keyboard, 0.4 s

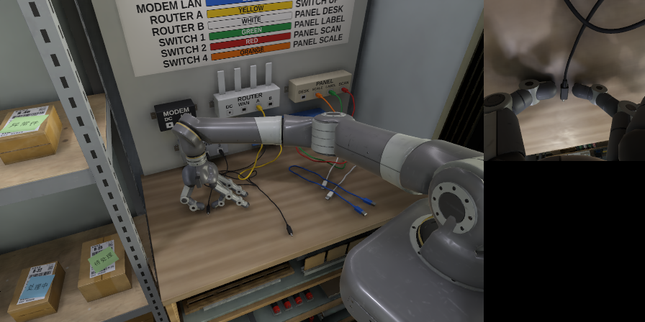R -140 705 707, 10 99 -14, 99 -9 7, 21, tips 0 -23 158, 30 125 157, 0 21 160, -30 125 157. Base. Camera 711, -2 59 81, 100 4 0

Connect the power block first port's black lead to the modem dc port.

> f2 x1
